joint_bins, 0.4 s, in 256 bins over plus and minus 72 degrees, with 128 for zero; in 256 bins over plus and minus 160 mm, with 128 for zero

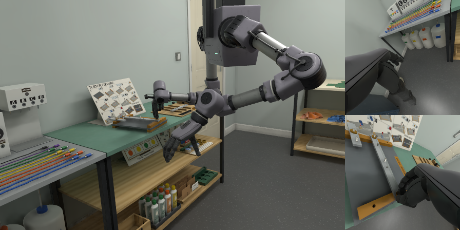R joints -10 4 109 -34 -96 83, 337 -394 77, 0 0 -100, 5 -100 0, 21, tips 14 28 124, 22 63 125, 5 65 125, -12 42 56, -27 39 51. L joints -47 62 130 7 -43 56, 321 390 133, 0 0 -100, -100 0 0, 96, tips 15 12 123, 26 -105 124, 5 -106 125, -16 -106 122, -40 -102 103. Torso joints 638. Base. Camera 496 1330 541, -15 -96 -26, -99 16 -4

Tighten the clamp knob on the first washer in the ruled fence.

105 148 146 161 169 76 68 128 125 128 128 130 128 128 131 128 128 128 128 128 128 128 129 127 128 129 127 127 255 128 128 128 128 128 128 128 128 128 128 128 128 128 128 128 128 128 128 128
